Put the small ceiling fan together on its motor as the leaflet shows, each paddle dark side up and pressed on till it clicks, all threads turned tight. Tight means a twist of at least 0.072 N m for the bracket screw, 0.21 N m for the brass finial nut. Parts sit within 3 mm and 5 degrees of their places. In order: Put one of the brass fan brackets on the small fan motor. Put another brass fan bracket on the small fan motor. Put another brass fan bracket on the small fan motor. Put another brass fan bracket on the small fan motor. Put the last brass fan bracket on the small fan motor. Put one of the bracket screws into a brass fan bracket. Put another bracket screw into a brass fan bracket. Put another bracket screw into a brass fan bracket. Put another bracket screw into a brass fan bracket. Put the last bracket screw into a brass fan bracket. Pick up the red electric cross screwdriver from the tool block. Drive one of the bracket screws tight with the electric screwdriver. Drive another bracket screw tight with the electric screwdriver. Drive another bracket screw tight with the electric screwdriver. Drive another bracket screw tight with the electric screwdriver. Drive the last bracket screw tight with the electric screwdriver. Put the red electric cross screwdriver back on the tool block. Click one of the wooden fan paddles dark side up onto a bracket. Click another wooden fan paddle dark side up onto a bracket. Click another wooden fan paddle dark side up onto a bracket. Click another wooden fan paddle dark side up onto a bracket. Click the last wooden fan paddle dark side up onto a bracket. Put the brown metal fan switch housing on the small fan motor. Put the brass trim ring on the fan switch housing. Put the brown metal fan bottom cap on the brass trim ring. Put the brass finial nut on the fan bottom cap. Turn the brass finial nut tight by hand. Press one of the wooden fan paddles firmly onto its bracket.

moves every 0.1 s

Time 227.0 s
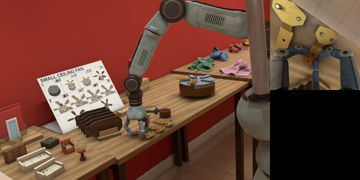C516 R487651588500600499432500427027t500474632i515512631m485512630e535516580

R500488502500502500500
R499479508500506500500i499491497m501492498
R499471516500510500500
R499465526500517499500
R499463535500523499500
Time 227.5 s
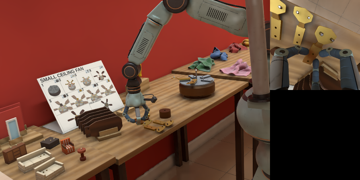C516 R487639595500600500421500439027t500474632i516511631m485512631e540508582

R499463543501528499500
R500465549501531499500t500510495i499491497m499492498
R503469551500532499500
R506471552500533499500
R508473553501534499500i500491497m499491498
